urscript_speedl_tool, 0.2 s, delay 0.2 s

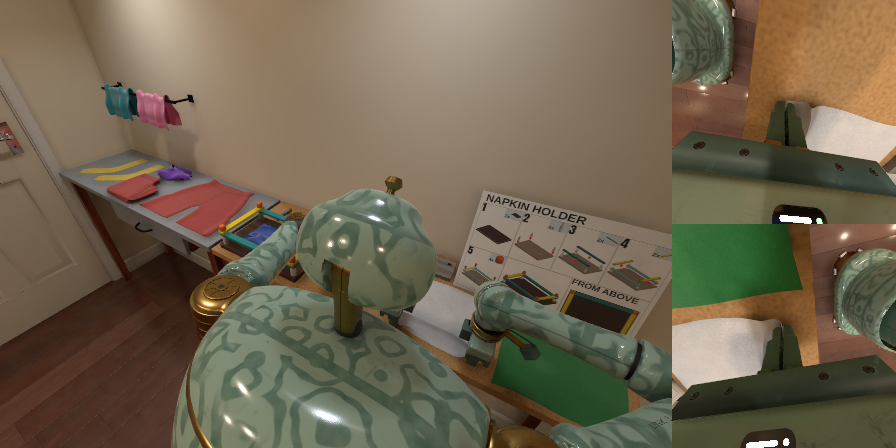R 323 674 410, 3 100 6, -51 7 -86, 2. L 154 674 521, 3 100 6, 50 -6 86, 2. Base. Camera 687, 0 57 82, 100 0 0

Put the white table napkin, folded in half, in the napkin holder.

speedl(in_tool([0.006, -0.045, -0.117, 0.05, 0.00, 0.00]), a=5) # right
rq_move(255) # right
speedl(in_tool([0.002, 0.043, -0.118, -0.04, -0.01, 0.00]), a=5) # left
rq_move(248) # left
set_base([0.000, 0.000, 0.00])
